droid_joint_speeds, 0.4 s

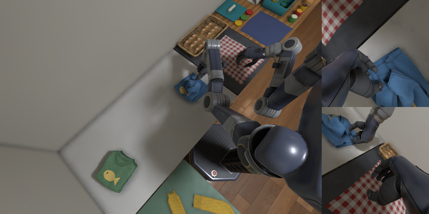R joints 93 -14 -32 126 39 -104 -69, 311 -302 117, 13 5 -99, 93 35 14, 32, tips 15 24 124, 21 70 125, 4 70 125, -13 71 122, -28 73 109. L joints -37 54 -19 37 12 -92 -46, 459 -96 46, 5 66 -75, 5 75 66, 14, tips 15 -27 124, 15 -67 125, 6 -44 72, -10 -40 66, -22 -39 59. Torso joints 653. Base. Camera 247 420 930, 27 -23 -94, -72 -69 -4

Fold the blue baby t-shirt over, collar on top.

[0.00, 0.00, 0.00, 0.00, 0.00, 0.00, 0.00, 0.67, 0.000, 0.000, 0.000, 0.000, 0.000, 0.000, 0.000, 0.000, 0.000, 0.000, 0.000, 0.000, 0.000, 0.000, 0.000, 0.00, 0.01, 0.06, 0.08, 0.06, 0.00, 0.04, 0.83, 0.000, 0.003, 0.000, 0.001, -0.005, 0.001, 0.000, 0.000, 0.003, 0.000, 0.000, 0.000, 0.000, 0.000, 0.000, 0.000, 0.000, 0.000, 0.000]
